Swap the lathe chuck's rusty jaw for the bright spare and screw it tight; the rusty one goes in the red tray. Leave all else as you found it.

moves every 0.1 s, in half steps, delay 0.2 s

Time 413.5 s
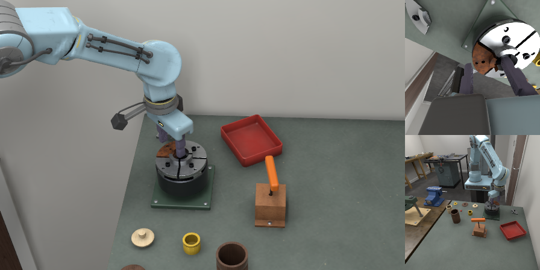C542 R468741506500600500564501423048e411645467

R500508498
hold
hold
R500498500499500498460
R500498500499500498460
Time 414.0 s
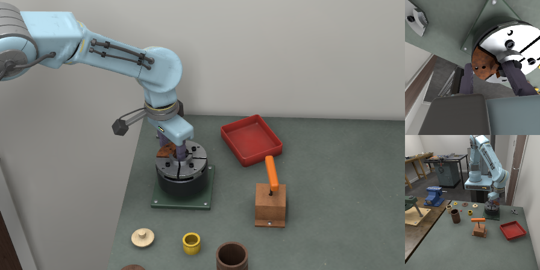C542 R468744506500600500564501423048e412647467

R500500500500500500460
R500500500500500502490
R500500500500500500490
R500502500500500500490
R500500500
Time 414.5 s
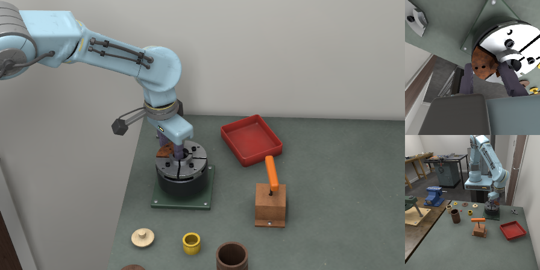C542 R468743506500600500564500423040e412646467

hold
hold
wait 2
R500480500
R504456501500496500500
R519436507501474496500
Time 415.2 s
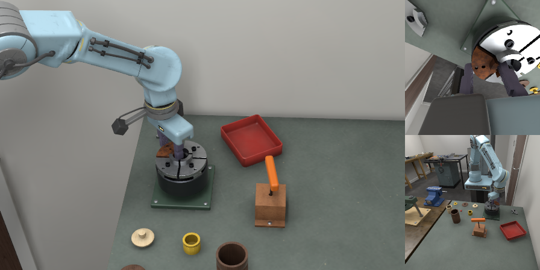C542 R468743506500600500564500423040e412646467

R540438514503448495500
R557468518502428492500
R567506521500416490500
R568534523499412489500
R571548522499412487500
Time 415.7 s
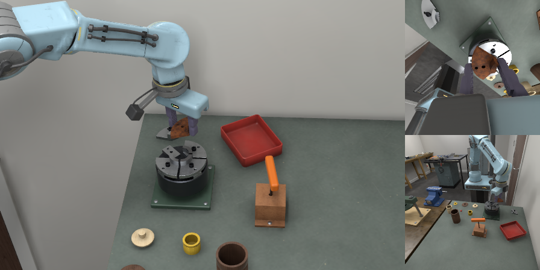C542 R475731508503600501586498450040e412646465

R573552522497410487500
R570550524495410486500
R568550525496412484500
R566550523494416484500e535592515
R561544519493424486500e527590517
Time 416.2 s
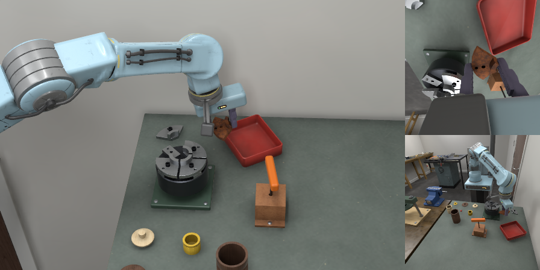C542 R494742514511599505594488531040e425666468

R551540517493434488500
R538528514494452490500
R524518510496468493500
R514508503499484496500
R504502501500494498500
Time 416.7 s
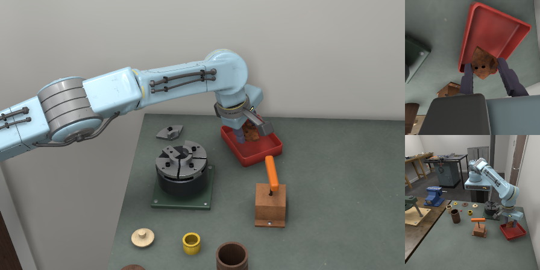C542 R509753519518598508554483582040e431689474

hold
hold
R500500500
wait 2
R496492516
R490488531
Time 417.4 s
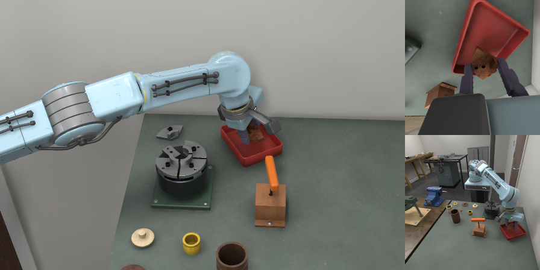C542 R511754520519598509548483586040e432691475

R488496530
R493508521
R497510512
hold
hold
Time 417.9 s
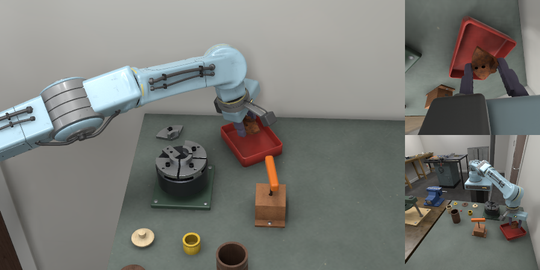C542 R509754525519598509548483586040e430692479

hold
hold
R503516497
R504534493
R503540495
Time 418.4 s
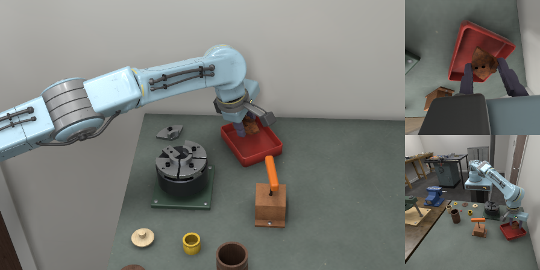C542 R509755526519598509548483586040e430693479

R500532498
R500516500
hold
hold
hold
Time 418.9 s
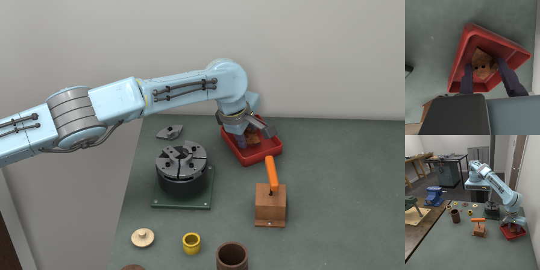C542 R510762525519598509548483586040e431697479

R500500500500500500510
R500500500500500500508
hold
hold
R500496500
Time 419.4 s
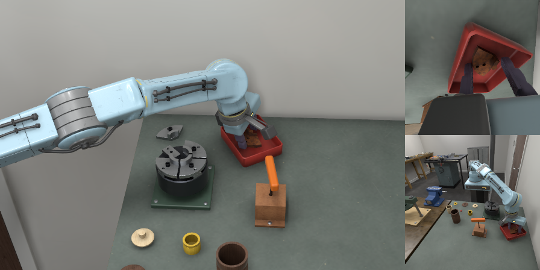C542 R510763525519598509548483586048e431698479

R496476499
R488454497500504500500
R473448501503524503500
R458458512509546504500
R450474520513564505500e479422495
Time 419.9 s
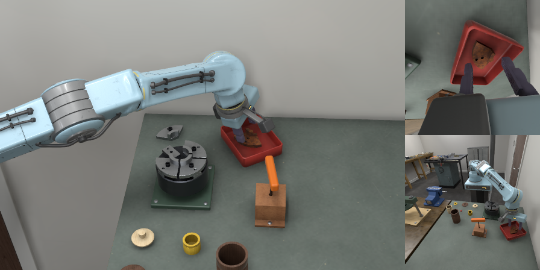C542 R508756525519598509551483584048e431692478

R445490521515574506500e468426519
R442502527516580508500e456432543
R437504530518588509500e444434560
R435504531520594509500e435440572
R435504529520596509500e438452567
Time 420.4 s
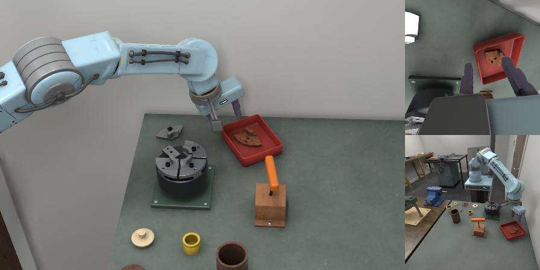C542 R493752531519598509592479533048e424672480

R437508530520594509500e446464552
R433512531520596509500
R435516531520592509500
R442514527518582509500
R454512519515566508500
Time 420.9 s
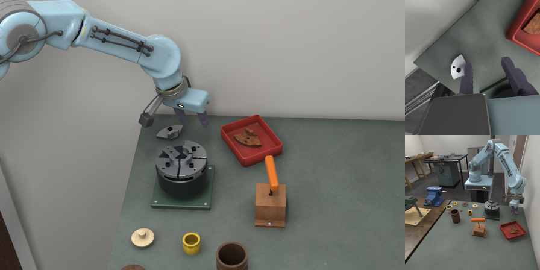C542 R475754539521597511582488444048e408660497

R467508517511546507500
R481506510507528504500
hold
R498500500500502500500
hold
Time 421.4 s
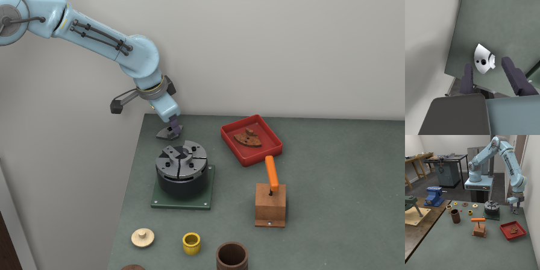C542 R466757543522597512548500412048e399657505

hold
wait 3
R500516500
R502532499500502502500
R502534499
R500526500
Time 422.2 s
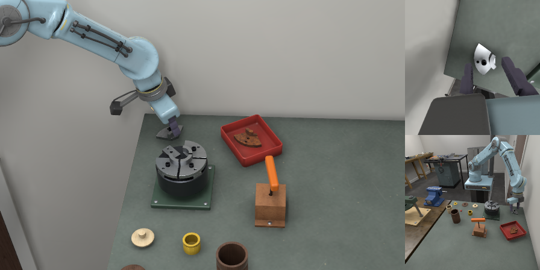C542 R465759543521597512548500412048e399657505

R498514500
R500506500
hold
R500500500500500500460
R500500500500500500460
R500500500500500500460
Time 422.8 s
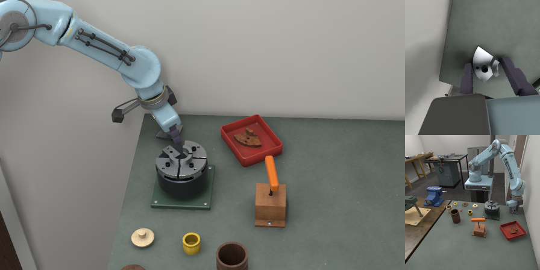C542 R466764543521597511547500412048e401661506

R500500500500500500490
R500500500500500500490
R500500500500500500490
hold
hold
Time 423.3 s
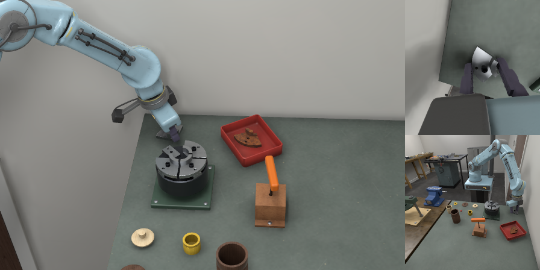C542 R466764543521597511547500412040e401661506

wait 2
R500476500
R501450494500498500500
R502428476500496498500
R503418453500494500500
R505412439500490500500
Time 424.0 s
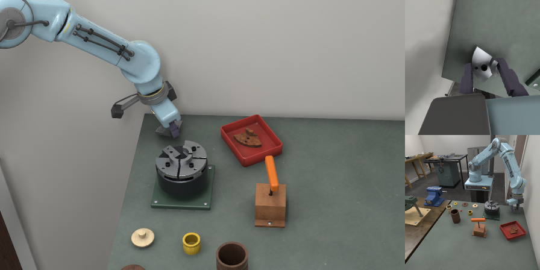C542 R466760543521597511547500412040e400658505

R505414431500488500500
R504432419500486502500
R507454407500486502500
R507484407500486500500
R506506419500488500500
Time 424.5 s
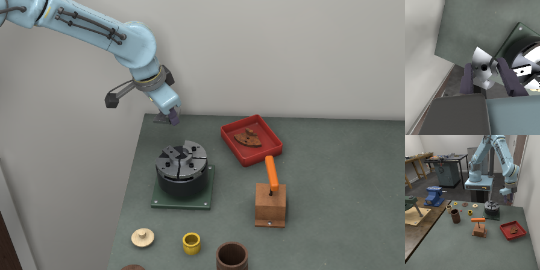C542 R467737526520597513556500417040e396641489

R504514441498492500500
R503512462498494500500
R500506484
hold
R500500500
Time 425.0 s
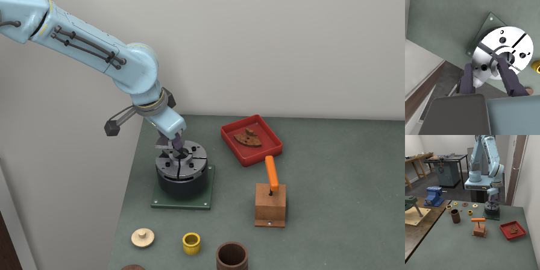C542 R468737507518597515564500423040e399636475

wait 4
R500502500
R498506500
R498508500
R500510500
R500510500
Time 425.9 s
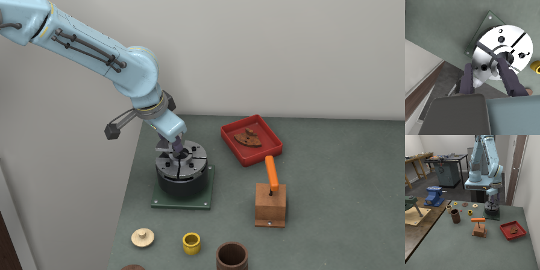C542 R468738506518597515564500423040e400637475

R498510500
R498508500
R500506500
R502504500500498500500
R500504500e501504504
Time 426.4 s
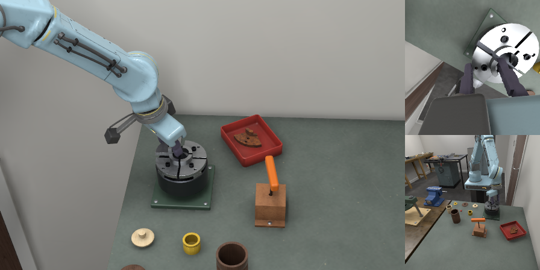C542 R468741506518597515564500423040e401638475

R500506500500500500500e500502506
R500504500e501502504
R498506500
R498508500
R498506500
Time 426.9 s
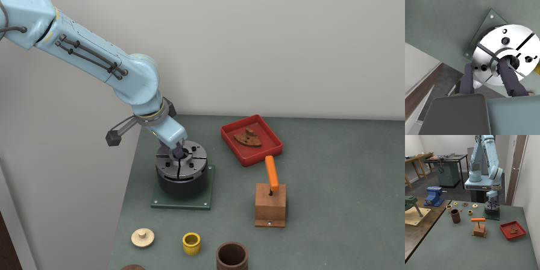C542 R468742506518597515564500423040e401638476

hold
hold
R500500500500500500500
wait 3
R500500500500500500510
R500500500500500500507
hold
hold
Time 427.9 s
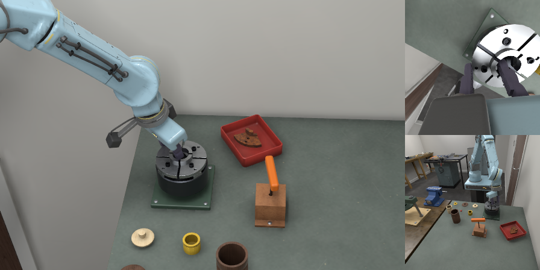C542 R468743506518597515564500423041e402639476

R500492500
R500474500
R507456496498498501500
R530442481496494501500
R556444467492492500489
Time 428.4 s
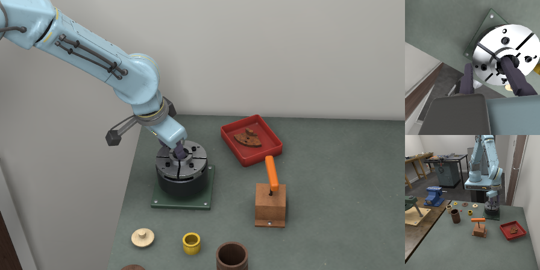C542 R468741506518597515564500423047e400638476

R578462451487488501500
R590482446485484502500
R593496443485484502500
R593500441485484502500
R595502441485484502500
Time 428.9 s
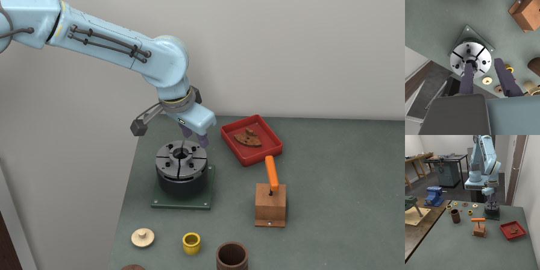C542 R484729496516598507571494430036e406641472

R590502446485484502500
R580500452487486501500
R565500461489490501500
R547500470492492500500
R529500483
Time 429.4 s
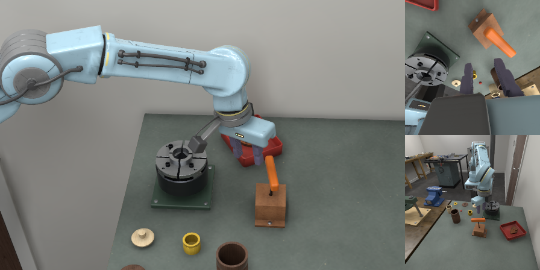C542 R508729481513599496581487443036e423662468

R514498493498498500500
hold
hold
hold
hold
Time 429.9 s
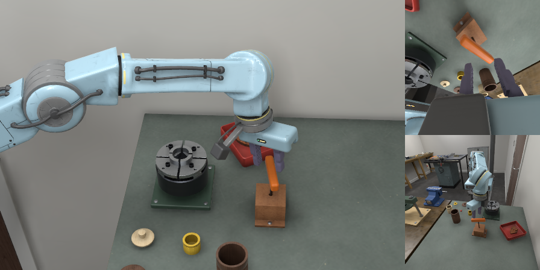C542 R515729476512599492583485447036e429674466

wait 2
R500494498500484500500
R503490495501468502500
R504488491501452502500
R507494489500442502500
R506500491500442500500
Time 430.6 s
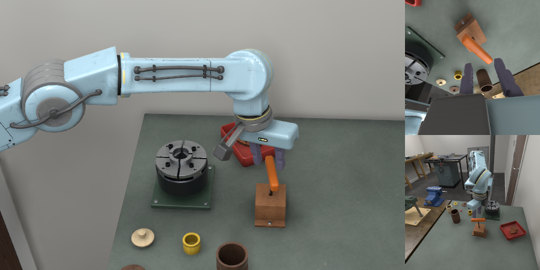C542 R516728476513599494589486457036e429674465

R506506491502448500500
R504508493502462500500
R503508495500476500500
R500506498500488500500
hold
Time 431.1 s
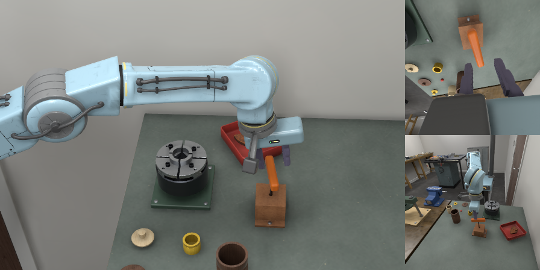C542 R517728473513599501599487503036e430674460

hold
hold
hold
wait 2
R505524497504500499500
R507548496506500500500
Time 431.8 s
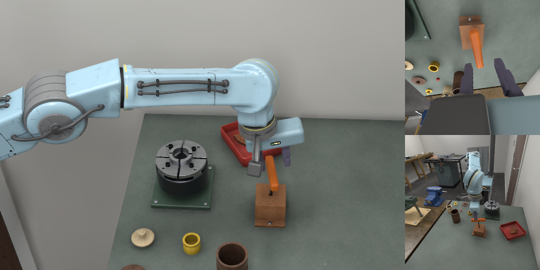C542 R517729473513599501599487508036e430674460

R509554496
R510544500502502500500
R508524502
R502508500
hold
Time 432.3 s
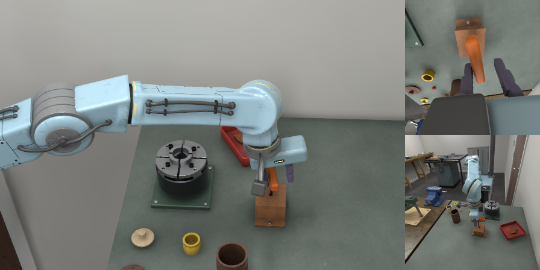C542 R519740473513599505599487507036e432680458

R500500500500500500464
hold
R500500500
hold
hold
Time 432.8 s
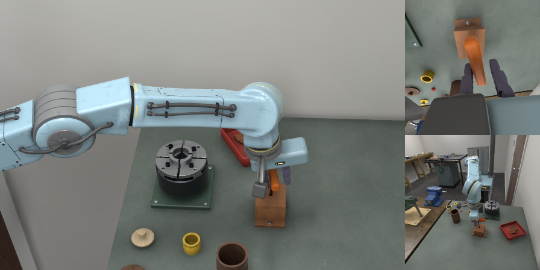C542 R519740473513599505599487507023e433681458

hold
hold
hold
R502492500
R500484500
R500476500
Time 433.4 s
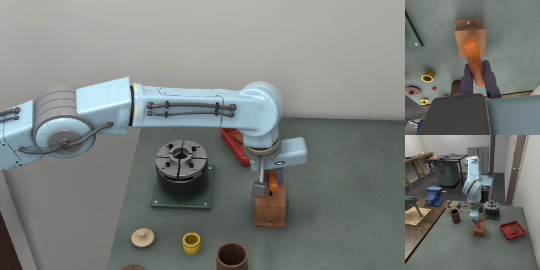C542 R519740473512599504599488507017e433681458

R502472500
R502468499500500498500
R500468498500500500500
R500472498500500502500
R500476498
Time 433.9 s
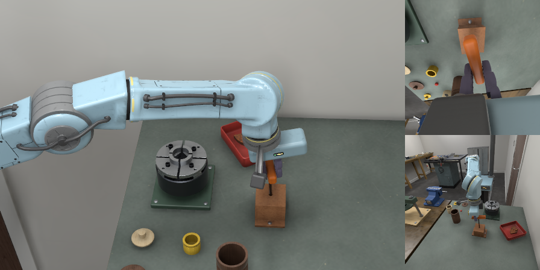C542 R518734473511599505599489507017e432679459

R499478498500500500500
R492476498
R481472501
R464464505
R444464519498496501500
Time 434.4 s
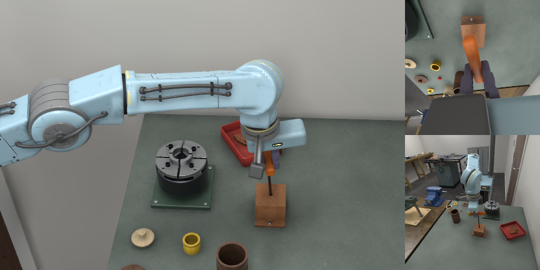C542 R517727472509599505599490507015e431678459

R425466537497492505500
R414466549497492505500
R408464553497492505500
R406464555496490507500
R408470555496490507500e437438528
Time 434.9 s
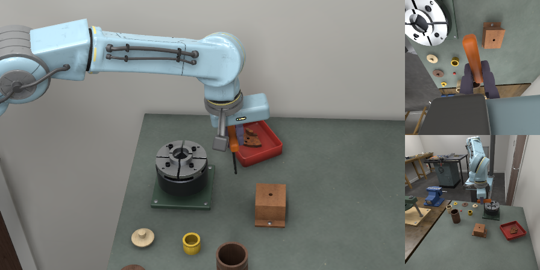C542 R498718481507600503599493513015e419653460

R414474549496492507500
R425476543499494506500
R447484530499494504500
R464490522499496504500
R483494512
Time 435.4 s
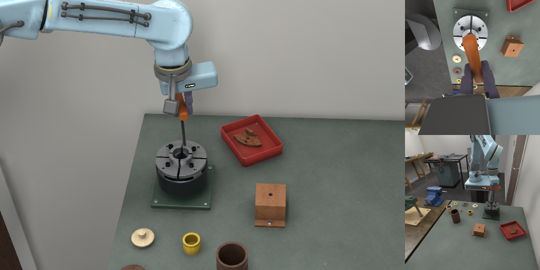C542 R475710494501600501598499520015e403636466

R495498503
hold
R500500500
hold
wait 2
R491510502
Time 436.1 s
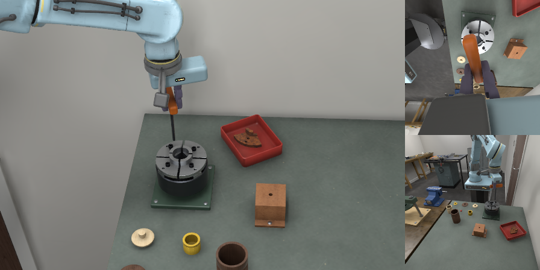C542 R472709496500600500598500522015e400634467

R483520502502500499500
R486518505
R495512505
R500512506
R501510504
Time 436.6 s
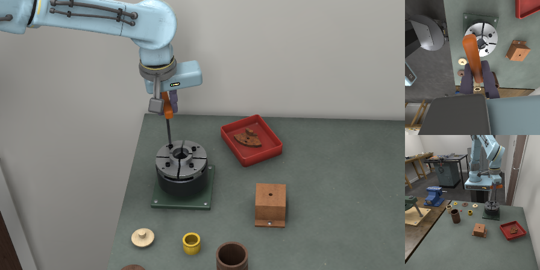C542 R470712497501600501598499522015e398633467

R501506504
R499504504
R500504502
R500506502
R500508500
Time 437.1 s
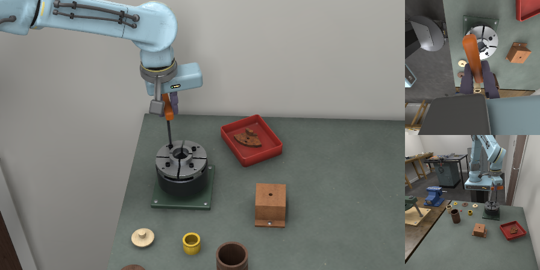C542 R470714498501600501598499521015e399634468

R502510500500494500500
R506510500500458500500
R513510499500420502500
R514510501500400502500
R512510503500412500500
